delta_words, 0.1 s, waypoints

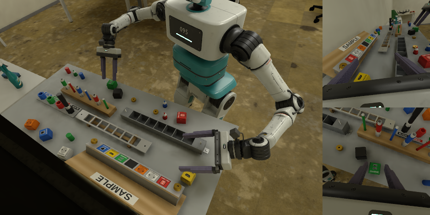R -365 699 824, -16 85 -50, -95 0 31, 58. L 30 673 330, -93 32 16, 17 1 99, 128. Base. Camera 771, -7 77 64, 100 9 0

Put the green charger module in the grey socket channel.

R right 0 tipaway 0 L right 0
